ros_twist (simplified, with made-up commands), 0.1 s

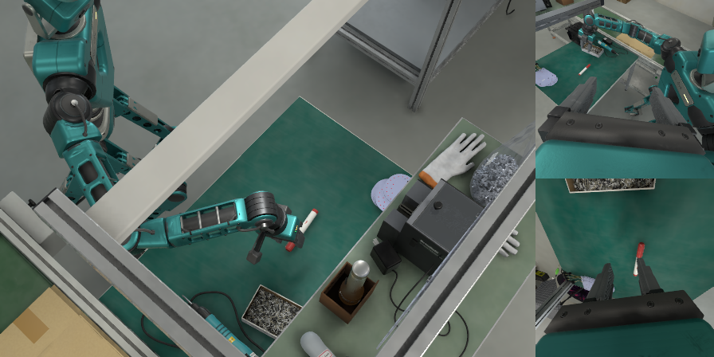R 530 -484 907, 31 2 -95, -87 40 -28, 42. L 371 75 1263, -21 -83 -52, -96 26 -3, 94. Camera 442 -992 2269, 3 44 -90, 100 -8 0

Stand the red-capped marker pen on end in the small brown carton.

right_twist: {linear: {x: 0.001, y: 0.051, z: -0.131}, angular: {x: 0.44, y: 0.36, z: -0.43}}
right_gripper: {position: 0.042}
left_twist: {linear: {x: 0.000, y: 0.000, z: 0.000}, angular: {x: 0.00, y: 0.00, z: 0.00}}
left_gripper: {position: 0.094}
